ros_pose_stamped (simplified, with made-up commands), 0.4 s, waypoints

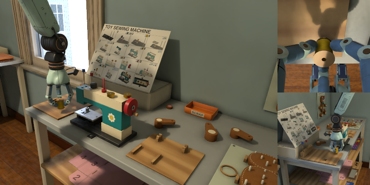R 401 38 46, 0 0 -100, -51 -86 0, 24, tips 0 -20 146, 18 10 146, -18 10 146. Base. Camera -86 -706 435, 76 53 -37, 59 -81 5
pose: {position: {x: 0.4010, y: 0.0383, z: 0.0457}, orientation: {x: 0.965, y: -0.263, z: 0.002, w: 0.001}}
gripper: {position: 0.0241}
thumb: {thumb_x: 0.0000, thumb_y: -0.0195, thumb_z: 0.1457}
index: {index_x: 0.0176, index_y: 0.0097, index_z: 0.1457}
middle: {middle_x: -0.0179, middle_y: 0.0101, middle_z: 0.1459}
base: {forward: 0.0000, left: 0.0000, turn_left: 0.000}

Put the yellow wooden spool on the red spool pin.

pose: {position: {x: 0.4023, y: 0.0380, z: 0.1869}, orientation: {x: 0.961, y: -0.276, z: -0.001, w: 0.001}}
gripper: {position: 0.0096}
thumb: {thumb_x: 0.0000, thumb_y: -0.0111, thumb_z: 0.1420}
index: {index_x: 0.0063, index_y: 0.0033, index_z: 0.1401}
middle: {middle_x: -0.0063, middle_y: 0.0035, middle_z: 0.1402}
base: {forward: 0.0000, left: 0.0001, turn_left: 0.000}
